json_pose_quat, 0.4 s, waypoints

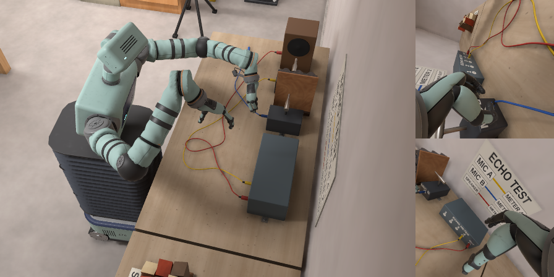R 523 -221 345, 0 0 -100, 100 0 0, 81, tips 13 -10 103, 18 89 104, 3 90 105. L 643 103 77, 37 0 -93, 2 100 1, 14, tips 15 -21 91, 14 -58 92, 5 -37 59. Base. Camera 665 -1085 1387, -12 60 -79, 99 16 -3
{"right": {"position": [0.523, -0.221, 0.345], "rotation": [0.001, -0.707, -0.707, 0.000], "gripper": 0.081, "thumb": [0.013, -0.010, 0.103], "index": [0.018, 0.089, 0.104], "middle": [0.003, 0.090, 0.105]}, "left": {"position": [0.643, 0.103, 0.077], "rotation": [0.187, 0.011, 0.982, 0.001], "gripper": 0.014, "thumb": [0.015, -0.021, 0.091], "index": [0.014, -0.058, 0.092], "middle": [0.005, -0.037, 0.059]}, "base": [0.000, 0.000, 0.000]}

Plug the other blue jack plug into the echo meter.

{"right": {"position": [0.524, -0.221, 0.345]}, "left": {"position": [0.615, 0.228, 0.083], "rotation": [0.185, -0.199, 0.962, 0.039], "gripper": 0.013, "thumb": [0.015, -0.022, 0.091], "index": [0.014, -0.058, 0.091], "middle": [0.005, -0.036, 0.062]}}
